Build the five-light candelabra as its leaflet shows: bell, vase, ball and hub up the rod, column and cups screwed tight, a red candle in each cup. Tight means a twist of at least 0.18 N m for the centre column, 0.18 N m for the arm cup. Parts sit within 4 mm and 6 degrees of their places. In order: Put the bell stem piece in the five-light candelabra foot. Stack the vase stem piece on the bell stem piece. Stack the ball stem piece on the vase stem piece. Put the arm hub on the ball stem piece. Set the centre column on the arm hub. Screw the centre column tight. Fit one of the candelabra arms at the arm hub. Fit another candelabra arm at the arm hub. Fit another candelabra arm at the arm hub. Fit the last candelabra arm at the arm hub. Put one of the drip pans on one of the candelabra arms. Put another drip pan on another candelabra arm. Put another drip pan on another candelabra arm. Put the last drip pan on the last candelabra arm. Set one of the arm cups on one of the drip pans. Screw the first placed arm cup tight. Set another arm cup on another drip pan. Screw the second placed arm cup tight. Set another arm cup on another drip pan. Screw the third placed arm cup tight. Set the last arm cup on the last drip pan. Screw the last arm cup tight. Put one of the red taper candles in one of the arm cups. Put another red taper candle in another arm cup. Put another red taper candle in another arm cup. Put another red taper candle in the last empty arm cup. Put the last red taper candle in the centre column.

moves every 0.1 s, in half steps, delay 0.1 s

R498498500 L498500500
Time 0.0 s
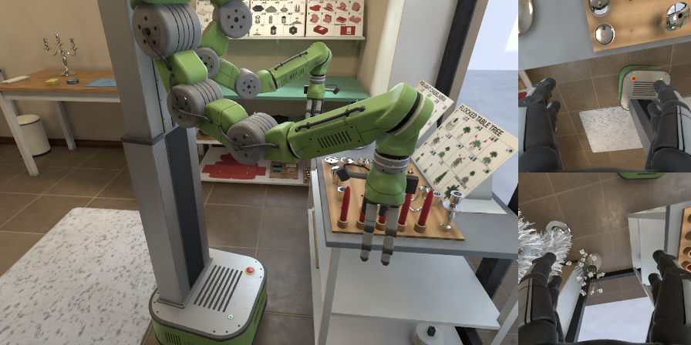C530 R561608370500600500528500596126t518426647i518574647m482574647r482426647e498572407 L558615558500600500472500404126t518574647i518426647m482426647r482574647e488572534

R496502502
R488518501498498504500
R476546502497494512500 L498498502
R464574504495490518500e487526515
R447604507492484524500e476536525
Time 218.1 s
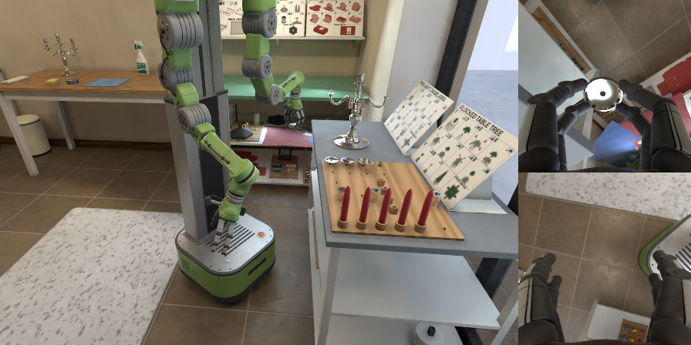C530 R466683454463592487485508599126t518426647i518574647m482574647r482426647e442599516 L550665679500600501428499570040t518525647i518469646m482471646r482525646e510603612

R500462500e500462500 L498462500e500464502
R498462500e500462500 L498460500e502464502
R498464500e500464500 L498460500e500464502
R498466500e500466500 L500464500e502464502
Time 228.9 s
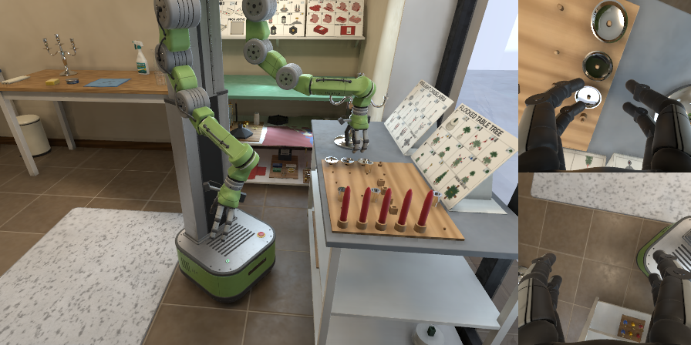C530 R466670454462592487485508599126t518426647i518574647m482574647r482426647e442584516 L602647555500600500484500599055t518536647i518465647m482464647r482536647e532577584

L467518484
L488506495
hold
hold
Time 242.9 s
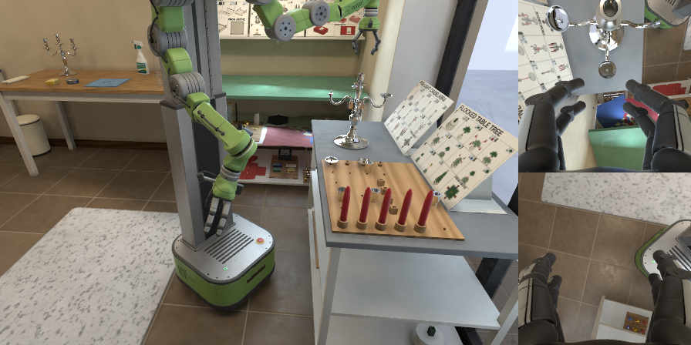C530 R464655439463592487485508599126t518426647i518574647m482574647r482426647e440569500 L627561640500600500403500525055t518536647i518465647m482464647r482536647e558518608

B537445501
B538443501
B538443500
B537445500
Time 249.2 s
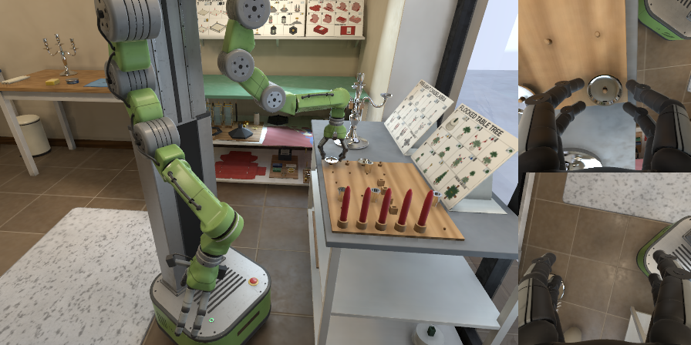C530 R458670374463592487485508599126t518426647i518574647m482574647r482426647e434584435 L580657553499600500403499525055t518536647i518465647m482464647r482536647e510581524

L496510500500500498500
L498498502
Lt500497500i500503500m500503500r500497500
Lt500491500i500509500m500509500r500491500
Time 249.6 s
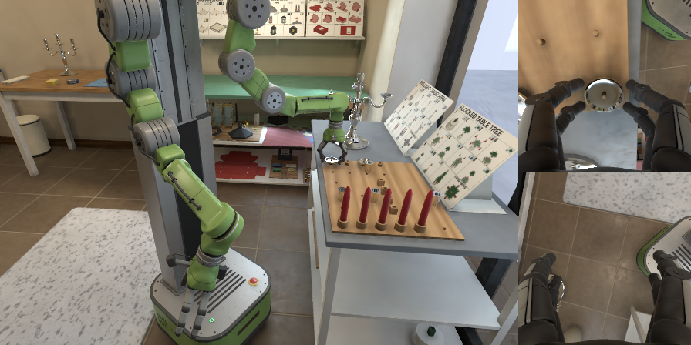C530 R458670374463592487485508599126t518426647i518574647m482574647r482426647e434584436 L580659553500600500403500525055t518536647i518465647m482464647r482536647e510582524

Lt500488500i500512500m500512500r500488500
Lt500497499i500505499m500504499r500496499
Lt500494499i500509498m500509498r500491498
Lt500493498i500511497m500510497r500491497
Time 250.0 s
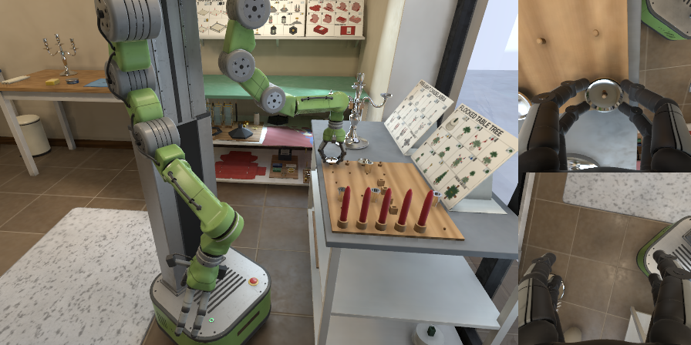C530 R458670374463592487485508599126t518426647i518574647m482574647r482426647e434584435 L580659553500600500403500525042t518529647i518472647m482471647r482529647e510582524

Li500510497
hold
hold
hold
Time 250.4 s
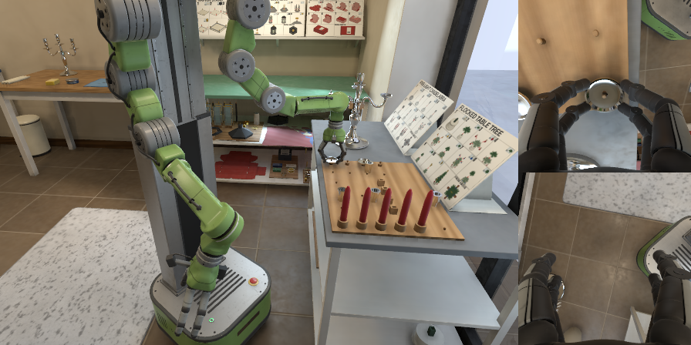C530 R458670374463592487485508599126t518426647i518574647m482574647r482426647e434584435 L580659553500600500403500525039t518528647i518473646m482473646r482527646e510582524

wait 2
L498476500
L500450502
L499424510
L501408520
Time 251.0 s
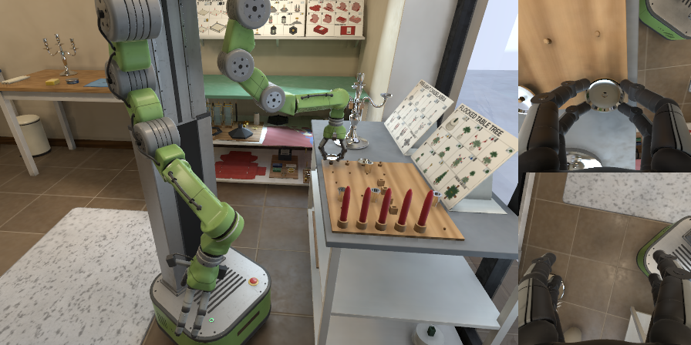C530 R458670374462592487485508599126t518426647i518574647m482574647r482426647e434584435 L580655553500600500403500525039t518528647i518473646m482473646r482527646e509581523

L502400534
L503400544
L505402552
L506406559e532466530
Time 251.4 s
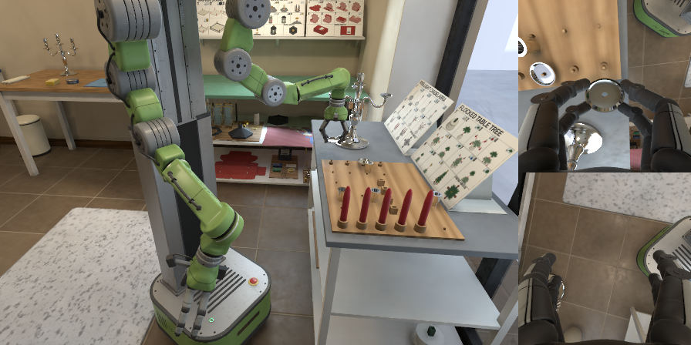C530 R458670374463592487485508599126t518426647i518574647m482574647r482426647e434584435 L581635559501600500403501525039t518528647i518473646m482473646r482527646e511575525

L506410565e536466534
L506412569e538464539
R498500500e498504502 L505418574e539456545
L507422579
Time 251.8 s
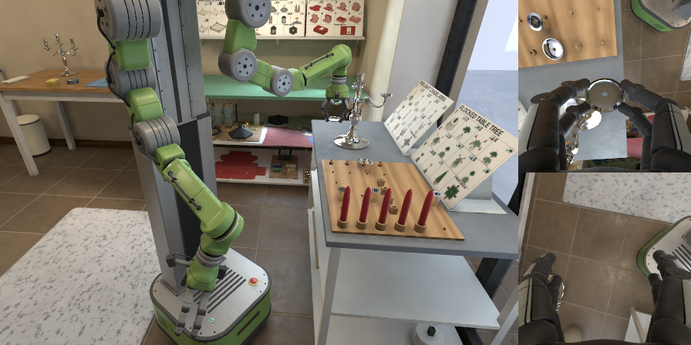C530 R458670374462592487485508599126t518426647i518574647m482574647r482426647e434583435 L582616572501600500403501525039t518528647i518473646m482473646r482527646e517568532

L507428583
L508432587500498500500
L508440593
L510448597
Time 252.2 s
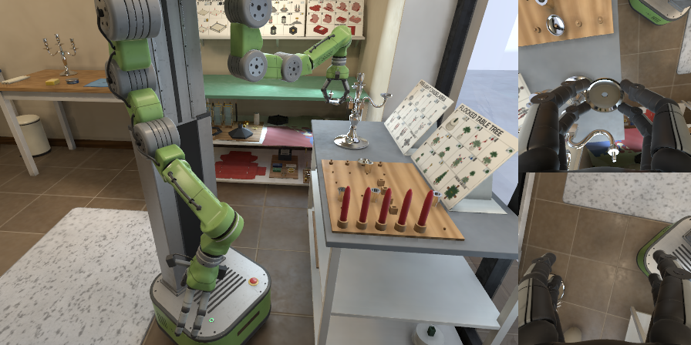C530 R458670374463592487485508599126t518426647i518574647m482574647r482426647e434584436 L584601589500600499403500524039t518528647i518473646m482473646r482527646e526558543

L509458601
L509470605
L509482607
L511492603
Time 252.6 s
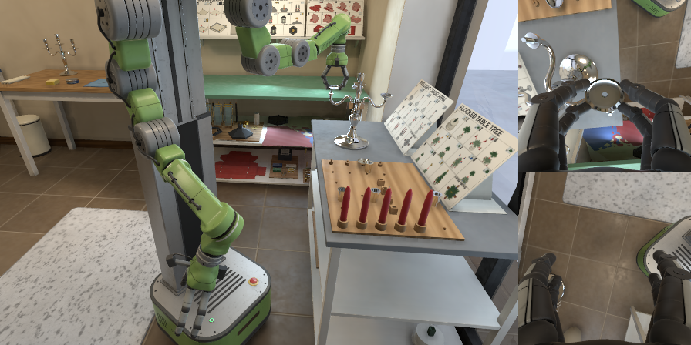C530 R458670374463592487485508599126t518426647i518574647m482574647r482426647e434584436 L587593610500600499403500524039t518528647i518473646m482473646r482527646e534548558

L508498589
L506500569
L502500538
hold
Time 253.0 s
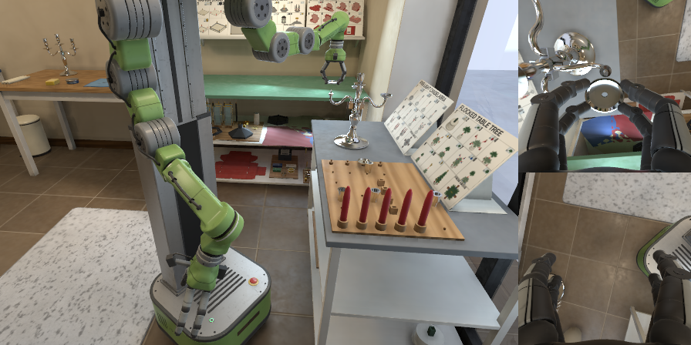C530 R458670374463592487485508599126t518426647i518574647m482574647r482426647e434584436 L589592629499600498403500524039t518528647i518473646m482473646r482527646e539539572

hold
hold
hold
hold
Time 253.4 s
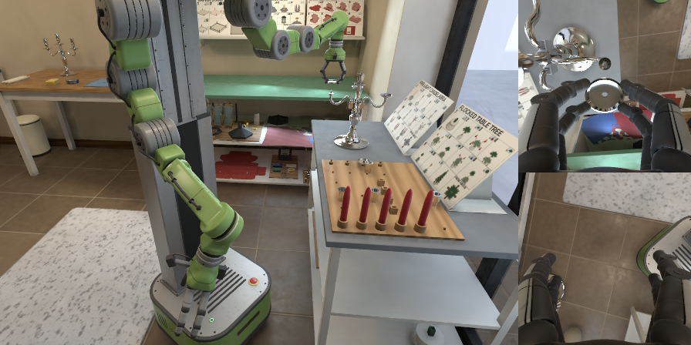C530 R458670374463592487485508599126t518426647i518574647m482574647r482426647e434584436 L589592630500600499403500524039t518528647i518473646m482473646r482527646e539539572

L498502500
L498502498
Li500508498
hold
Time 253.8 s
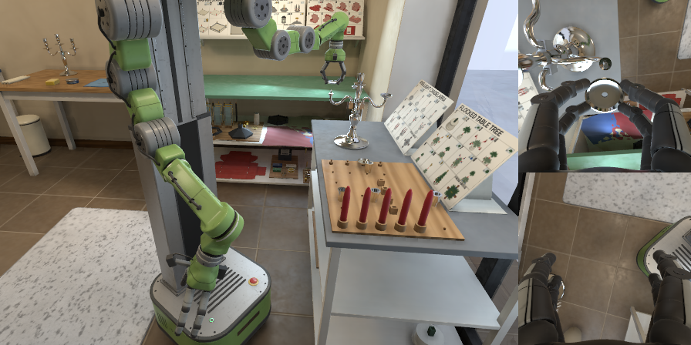C530 R458670374462592487485508599126t518426647i518574647m482574647r482426647e434584436 L589593630500600500403500524039t518528647i518473646m482473646r482527646e539539572

hold
R498500500 L495500490e499514492
L491502479e491524485
L488510465500500498500
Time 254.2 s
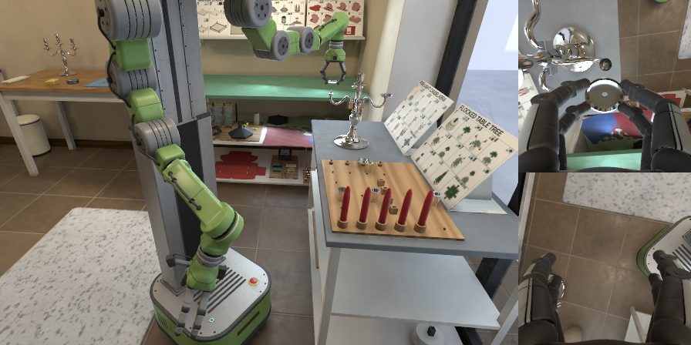C530 R458670374463592487485508599126t518426647i518574647m482574647r482426647e434584436 L589593630500600500403500524039t518528647i518473646m482473646r482527646e539540572

L485512457500500496500
L486518463
L491516481
L496512494
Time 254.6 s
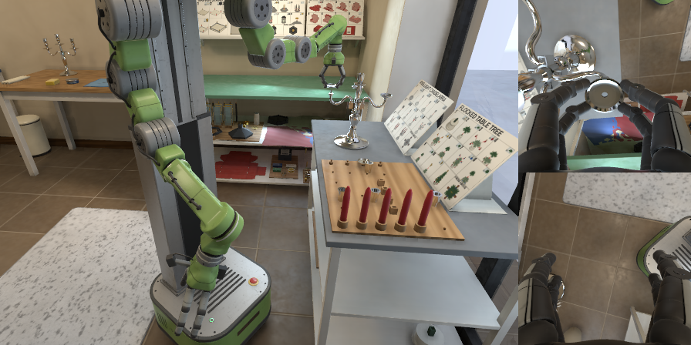C530 R458670374463592487485508599126t518426647i518574647m482574647r482426647e434584436 L587596622502600500403502524039t518528647i518473646m482473646r482527646e535548565

hold
hold
hold
hold
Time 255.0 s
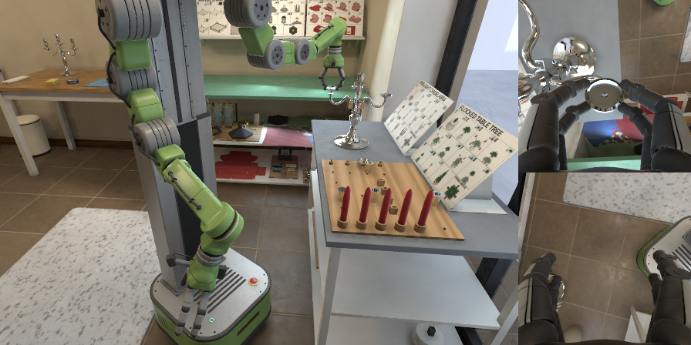C530 R458670374462592487485508599126t518426647i518574647m482574647r482426647e434584436 L587598622502600500403502524039t518528647i518473646m482473646r482527646e535549565

hold
L498496498
L496494500
hold
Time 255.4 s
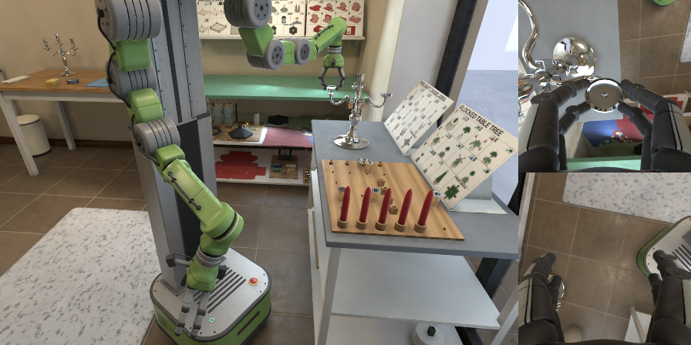C530 R458670374463592487485508599126t518426647i518574647m482574647r482426647e434584436 L587597622502600500403502524039t518528647i518473646m482473646r482527646e535549565

hold
hold
L498500498
L500502498
L500504498
